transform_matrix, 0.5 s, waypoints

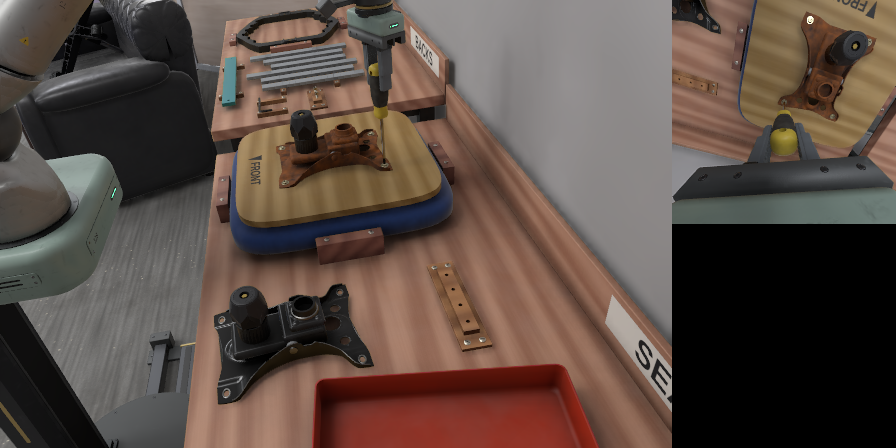R 651 161 258, 0 -1 -100, -38 93 -1, 31. Base. Camera 492 -770 624, 4 81 -58, 99 -13 -11
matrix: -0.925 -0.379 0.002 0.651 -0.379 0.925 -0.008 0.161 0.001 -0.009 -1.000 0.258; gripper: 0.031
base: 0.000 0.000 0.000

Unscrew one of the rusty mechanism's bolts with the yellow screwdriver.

matrix: 0.009 -1.000 0.006 0.649 -1.000 -0.009 -0.004 0.161 0.004 -0.006 -1.000 0.257; gripper: 0.021
